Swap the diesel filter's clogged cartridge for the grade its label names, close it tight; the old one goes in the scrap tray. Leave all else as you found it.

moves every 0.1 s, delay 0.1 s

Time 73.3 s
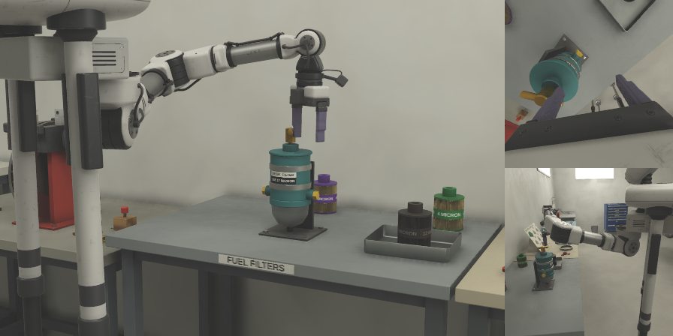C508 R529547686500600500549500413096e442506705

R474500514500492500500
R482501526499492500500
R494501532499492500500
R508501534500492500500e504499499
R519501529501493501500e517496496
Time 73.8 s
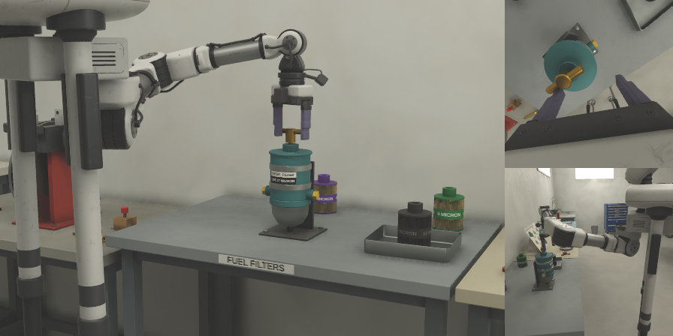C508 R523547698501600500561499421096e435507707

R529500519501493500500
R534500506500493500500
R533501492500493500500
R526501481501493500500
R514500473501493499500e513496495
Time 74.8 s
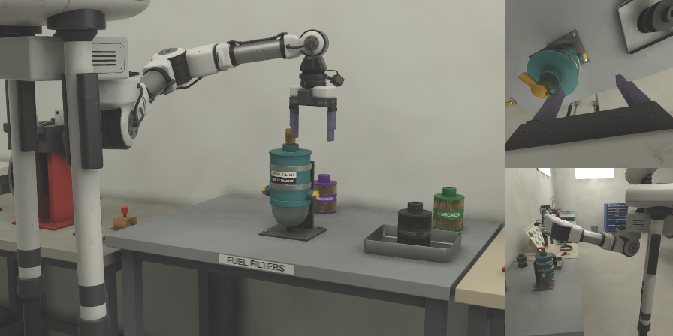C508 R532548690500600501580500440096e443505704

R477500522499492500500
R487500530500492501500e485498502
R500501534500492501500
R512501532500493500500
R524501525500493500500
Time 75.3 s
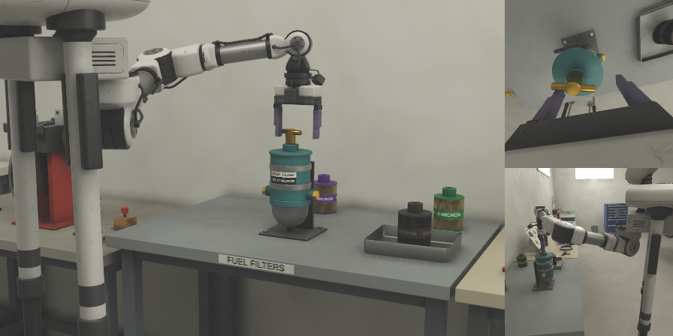C508 R527548702500600500587500451096e437505706

R531501514501493500500
R534500500501493500500
R529500487501493500500e528496490
R519500477501493500500e517494492
R507500472500492499500e505495497
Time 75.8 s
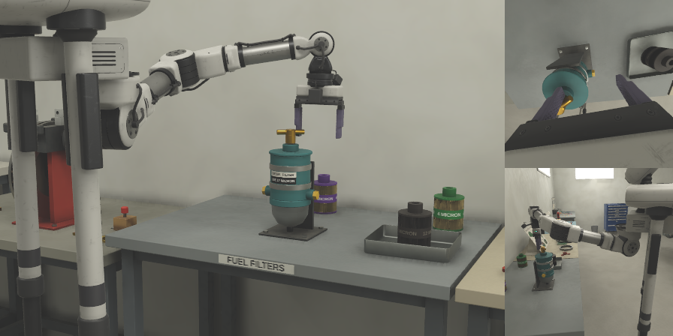C508 R541548704500600500593500463096e451506702

R493500473500492499500e492497502
R481500479500493500500e481496505
R472500490500493500500e473495507
R470499503500492500500
R472500517500492500500
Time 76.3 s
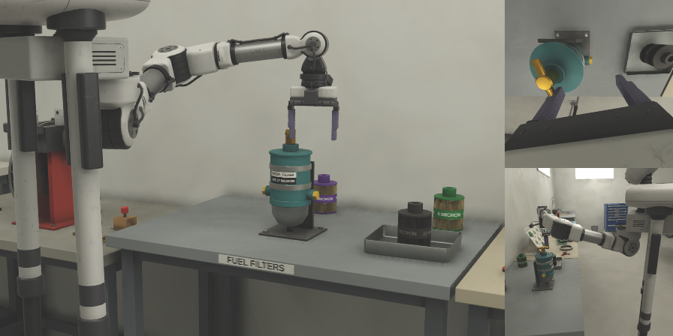C508 R532548695501600501597500478095e443503704

R480500527500492500500
R492501534499493501500
R505501535500493501500e506501499
R518501530500493500500e519500496
R527500519501492500500e528501493
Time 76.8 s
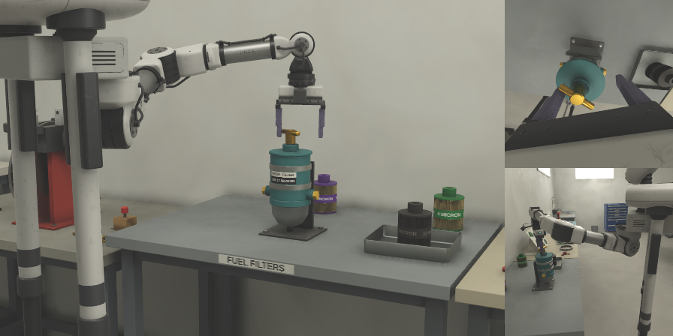C508 R529548709500600500599500490096e439504705

R532500506501493500500e533502491
R531500494501493500500e530500490
R523500482500493499500e521499493
R512500474500492499500e508497496
R498500472500492500500e495495500
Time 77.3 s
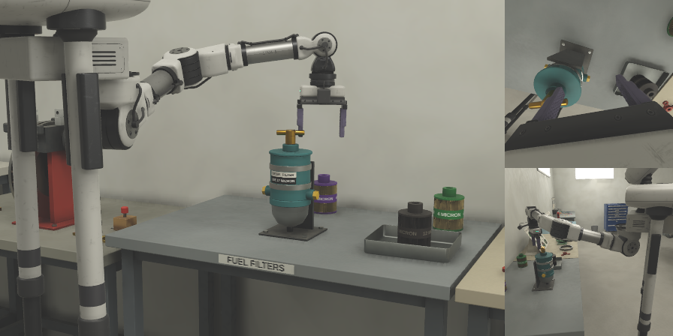C508 R542548708500600500600500504096e453505701

R486500475500493500500
R474500485500493500500
R468500497500492500500
R468500511500492500500
R474500519500493500500e474498505
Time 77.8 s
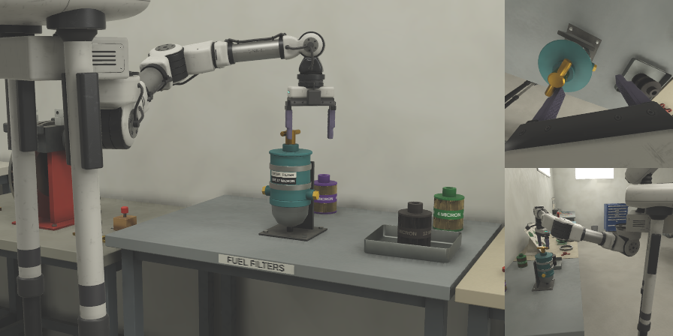C508 R532548700500600500598500517095e444503703

R484500522500494500500e484498502
R489500516500496501460
R486500503500498501460
R484500493500500500460
R489499493500500500460
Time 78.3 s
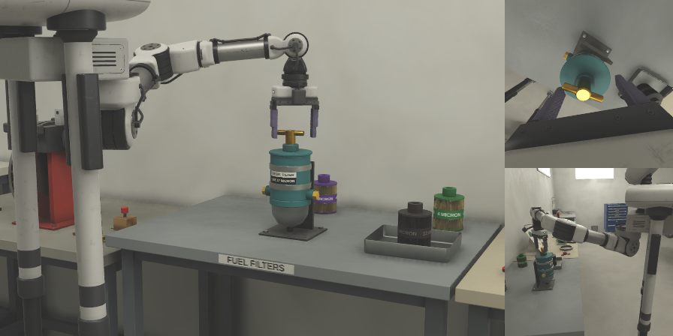C508 R523548706500600501597500525086e435502705

R497500497500500500467
hold
hold
hold
hold
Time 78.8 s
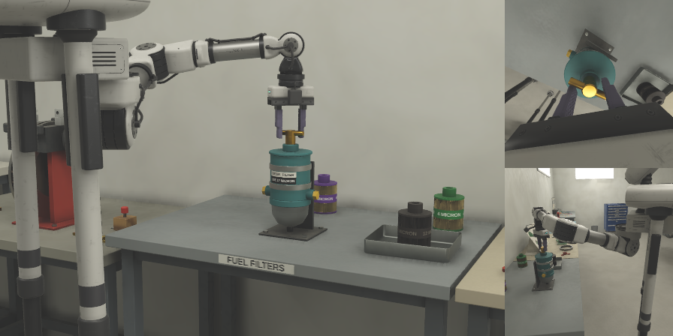C508 R522548705500600501597500525046e432502705

hold
hold
R500500500499516500500
R500500500499532500500e501506502
R500500500499540500500
R499500499500541500500
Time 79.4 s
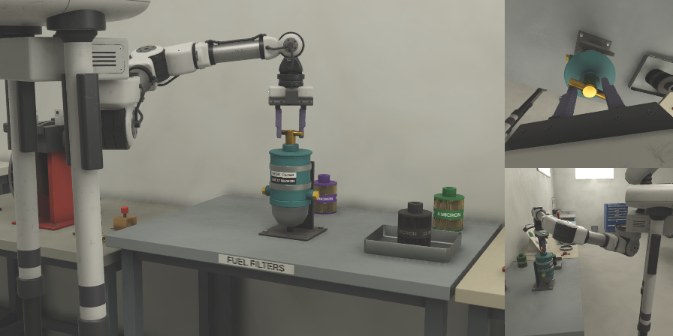C508 R522548705500600500599500488046e432504706

R500500499500540500500e502509503
R500500499500537500500
R500500500500531500500
R500500500500525500500
R500500500500522501500e501502500
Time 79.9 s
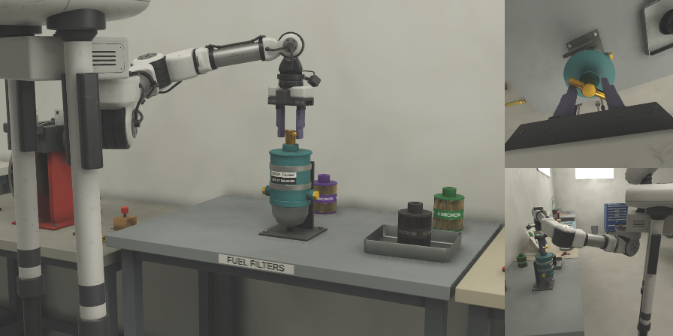C508 R522548705501600500575500433046e433509707

R499500500500521501500
R499500500500522500500
R499500499499522500500
R499500499499523500500e499503501
R499500499500523500500
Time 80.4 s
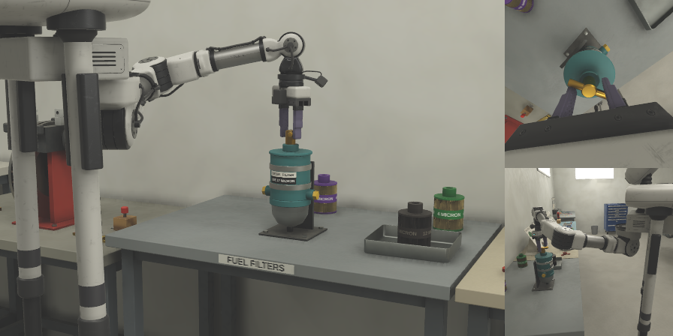C508 R522548705500600500549500413049e433510708

R499500499500519500500
R500500500500496500507
hold
hold
hold
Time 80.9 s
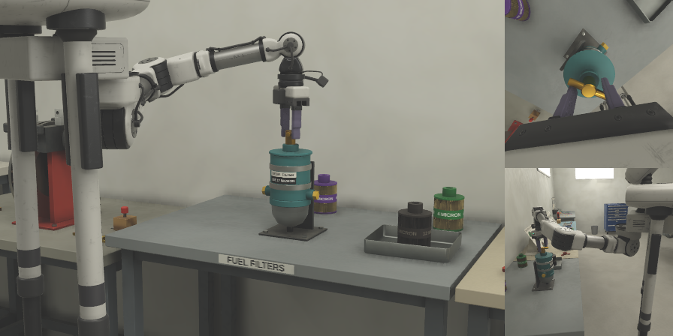C508 R522548705500600500543500410047e434511708

hold
R500494500500495500524
R500487500499491501540
R500479500499492501540e502487496
R499474499501496499535e500483495
R494469495503497496500e490483496
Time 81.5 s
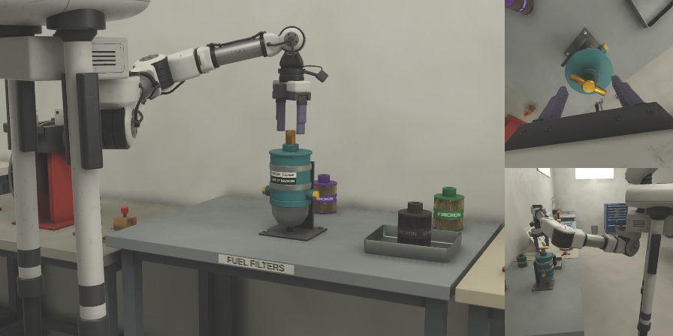C508 R522542705500600499552499414096e434506706

R488467490505496493500e479484497
R481470485507494489500e466486498
R477475480508493487500e458488497
R473479478509492487500
R473481478509492488500
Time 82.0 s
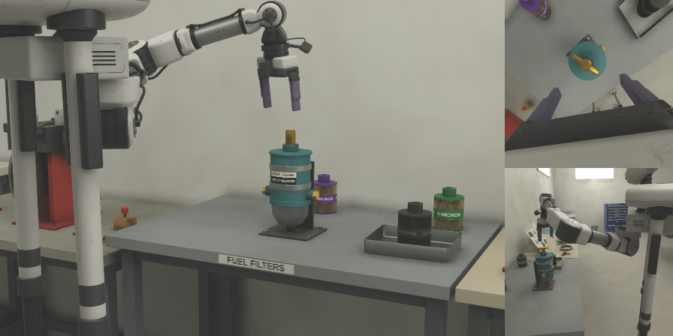C508 R513527698516598512560500420110e417499704

R478485482507495491500
R484490487503497495500
R492496493501499498500
R497499498
hold
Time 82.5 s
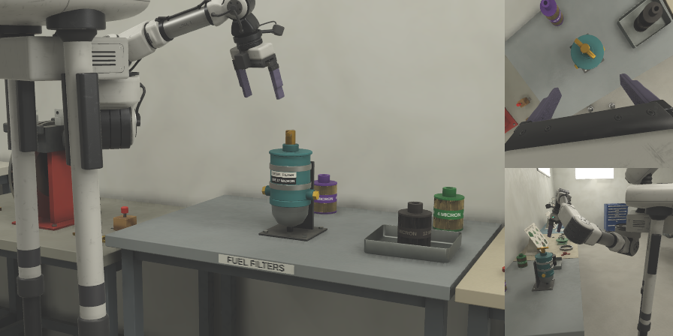C508 R504522691527594522565500424110e407498703

hold
hold
hold
hold
hold
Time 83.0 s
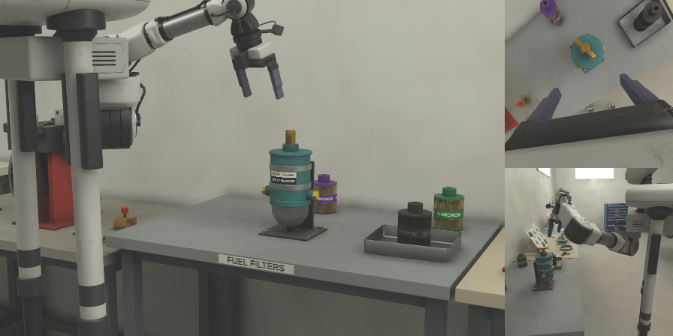C508 R504521691526594522565499424110e407498703

hold
hold
hold
hold
hold
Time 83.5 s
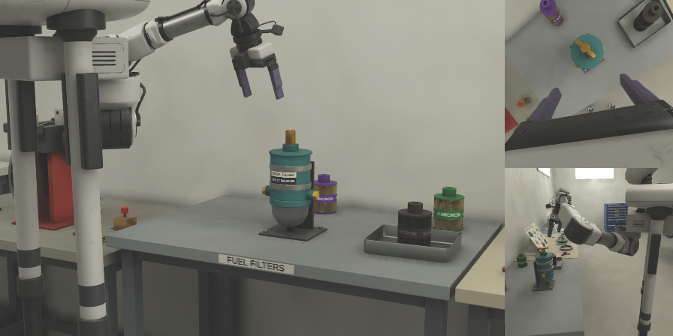C508 R504521691526594522565499424110e407498703

done
